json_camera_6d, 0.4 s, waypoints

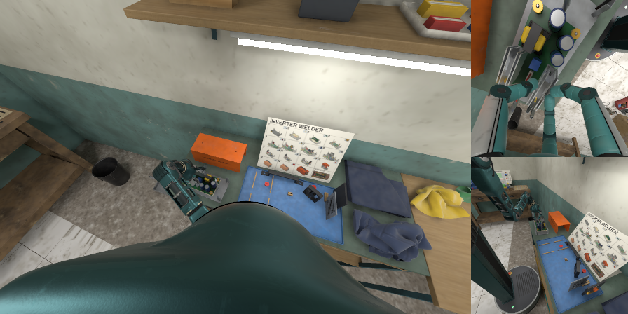R -230 122 802, 0 54 84, -38 78 -50, 17, tips 0 -30 153, 9 5 146, -9 5 147. Base. Camera 843, 0 -54 -84
{"arm": {"position": [-0.230, 0.122, 0.802], "rotation": [0.925, 0.319, -0.206, -0.380, 0.780, -0.498], "gripper": 0.017, "thumb": [0.000, -0.030, 0.153], "index": [0.009, 0.005, 0.146], "middle": [-0.009, 0.005, 0.147]}, "base": [0.000, 0.000, 0.000]}

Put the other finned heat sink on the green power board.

{"arm": {"position": [-0.231, 0.123, 0.802], "rotation": [0.925, 0.322, -0.200, -0.380, 0.788, -0.484], "gripper": 0.002, "thumb": [0.000, -0.006, 0.143], "index": [0.002, 0.001, 0.141], "middle": [0.000, 0.000, 0.141]}, "base": [0.000, 0.000, 0.000]}
